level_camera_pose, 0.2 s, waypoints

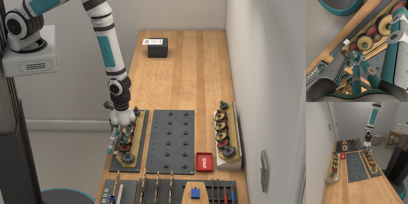R -158 1101 1530, 0 100 0, 98 0 -18, 0, tips 0 -7 147, 107 -35 135, 6 3 150, -6 4 150, -104 -34 137. Base. Camera 1173, -2 52 85, 100 4 0
R461775633500600500598500482000t500500500i500500500m500500500r500500500l500500500 B500500500

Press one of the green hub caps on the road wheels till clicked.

R461774637500600500598500481000t500507496m492494495r508493495l495499496
